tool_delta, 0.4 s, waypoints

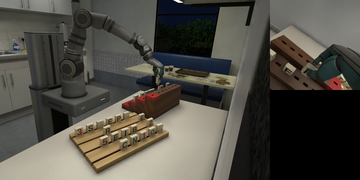R 142 242 938, 12 99 12, 76 -1 -65, 3, tips 13 28 104, 13 49 105, 6 38 53. Base. Camera 1274, 1 32 95, 100 -4 0

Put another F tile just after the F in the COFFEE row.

R504499509500501499497t500507498i501494497m500500500 B500500500
